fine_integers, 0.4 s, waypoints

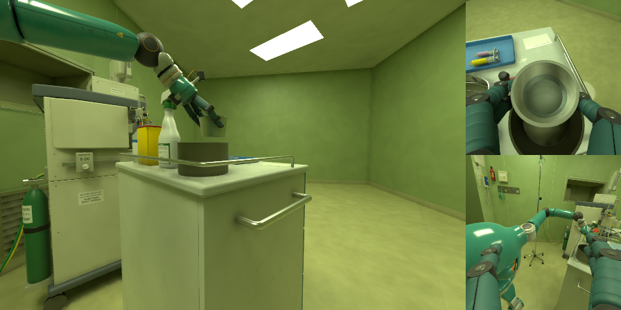R 366 -50 1258, -52 85 -7, 84 52 14, 126, tips 0 -75 146, 12 74 147, -12 74 147. L 494 477 1064, 70 -15 -70, -27 -96 -6, 71, tips 0 47 145, 12 -43 146, -12 -40 147. Camera 163 64 1000, 71 70 -5, 70 -71 0
36559,-5016,125767,-7292,-15549,-8829,12610,0,-7487,14559,1152,7361,14675,-1151,7361,14675,49420,47721,106391,28178,-4287,12028,7143,0,4724,14534,1152,-4287,14634,-1152,-3973,14652

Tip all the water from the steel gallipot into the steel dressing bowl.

36573,-5028,125759,-7295,-15547,-8827,12610,0,-7487,14560,1151,7360,14675,-1151,7360,14675,47610,48208,106180,28251,-4325,11979,5702,0,3530,14487,1152,-3330,14539,-1151,-3004,14542
